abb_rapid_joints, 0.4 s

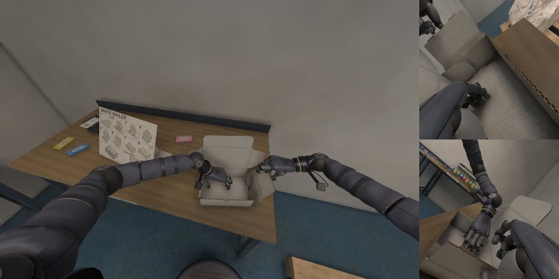R joints 49 55 -69 79 145 -62 -99, 495 -192 931, 1 54 -84, 1 84 54, 29, tips 16 17 107, 16 78 108, 6 44 74, -10 40 66, -21 39 60. L joints 56 26 -85 83 82 -45 -38, 483 -2 816, 1 0 -100, -7 100 0, 79, tips 15 2 124, 21 -95 124, 4 -89 123, -13 -94 122, -27 -95 107. Torso joints 763. Base. Head 6 43. Camera 128 8 1480, 72 7 -69, 10 -100 0
T_ROB_R: MoveAbsJ [49.2,54.7,-68.8,79.2,145.2,-62.2,-99.0], vmax, fine, tool0;
T_ROB_R: g_MoveTo 29.2;
T_ROB_R: Set_thumb [16.4,16.7,106.6];
T_ROB_R: Set_index [16.3,77.9,108.0];
T_ROB_R: Set_middle [6.1,44.0,73.8];
T_ROB_R: Set_ring [-9.8,40.0,65.9];
T_ROB_R: Set_little [-20.9,39.0,59.5];
T_ROB_L: MoveAbsJ [55.6,25.8,-84.9,82.7,82.4,-44.8,-38.5], vmax, fine, tool0;
T_ROB_L: g_MoveTo 79.0;
T_ROB_L: Set_thumb [15.4,1.7,124.1];
T_ROB_L: Set_index [20.7,-95.4,124.3];
T_ROB_L: Set_middle [4.5,-89.2,123.5];
T_ROB_L: Set_ring [-12.7,-93.8,121.6];
T_ROB_L: Set_little [-27.3,-95.0,107.0];
Set_torso [763.3];
Set_base [0.0,0.0,0.0];
Set_head [5.7,43.5];

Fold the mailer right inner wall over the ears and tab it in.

T_ROB_R: MoveAbsJ [47.2,56.3,-62.9,64.5,145.3,-79.4,-105.5], vmax, fine, tool0;
T_ROB_R: g_MoveTo 29.1;
T_ROB_R: Set_thumb [16.3,16.2,106.7];
T_ROB_R: Set_index [16.3,78.0,108.0];
T_ROB_R: Set_middle [6.1,44.0,74.6];
T_ROB_R: Set_ring [-9.8,40.2,66.3];
T_ROB_R: Set_little [-21.5,39.1,59.5];
T_ROB_L: MoveAbsJ [55.2,24.4,-86.2,80.0,81.6,-45.7,-38.5], vmax, fine, tool0;
T_ROB_L: g_MoveTo 77.3;
T_ROB_L: Set_thumb [15.3,0.1,124.3];
T_ROB_L: Set_index [21.4,-92.5,124.9];
T_ROB_L: Set_middle [3.6,-92.2,125.7];
T_ROB_L: Set_ring [-12.6,-93.6,121.5];
T_ROB_L: Set_little [-27.3,-95.2,107.0];
